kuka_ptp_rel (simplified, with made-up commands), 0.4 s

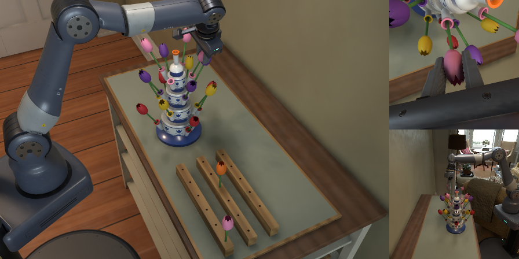R joints 27 37 56 22 82 -12, 588 -175 364, 25 29 -92, 24 91 35, 24. Torso joints 549. Base. Camera -223 -837 1075, 54 47 -70, 65 -76 0

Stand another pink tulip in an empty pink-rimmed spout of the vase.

PTP_REL {A1 0.02, A2 -0.05, A3 0.03, A4 -0.02, A5 0.07, A6 0.01}
GRIP(42.4)
